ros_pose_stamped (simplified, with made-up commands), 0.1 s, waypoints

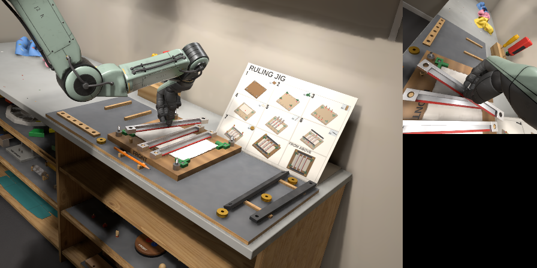R 591 -69 852, -4 -10 -99, 34 93 -11, 4, tips 20 43 148, 31 67 149, 9 66 149, -14 52 67. Base. Camera -349 -937 1406, 72 55 -42, 65 -75 12
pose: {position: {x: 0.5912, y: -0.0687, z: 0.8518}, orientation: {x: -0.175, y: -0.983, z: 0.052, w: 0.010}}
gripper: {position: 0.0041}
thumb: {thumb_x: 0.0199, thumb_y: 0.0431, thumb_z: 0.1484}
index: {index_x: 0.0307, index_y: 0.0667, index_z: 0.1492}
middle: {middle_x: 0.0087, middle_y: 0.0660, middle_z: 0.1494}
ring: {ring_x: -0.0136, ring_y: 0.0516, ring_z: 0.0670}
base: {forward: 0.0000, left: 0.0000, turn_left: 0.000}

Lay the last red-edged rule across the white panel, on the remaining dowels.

pose: {position: {x: 0.5926, y: -0.0333, z: 0.8378}, orientation: {x: -0.016, y: -0.999, z: 0.051, w: 0.005}}
gripper: {position: 0.0000}
thumb: {thumb_x: 0.0212, thumb_y: 0.0589, thumb_z: 0.1424}
index: {index_x: 0.0292, index_y: 0.0591, index_z: 0.1464}
middle: {middle_x: 0.0072, middle_y: 0.0586, middle_z: 0.1460}
ring: {ring_x: -0.0136, ring_y: 0.0507, ring_z: 0.0678}
base: {forward: 0.0011, left: 0.0000, turn_left: 0.000}
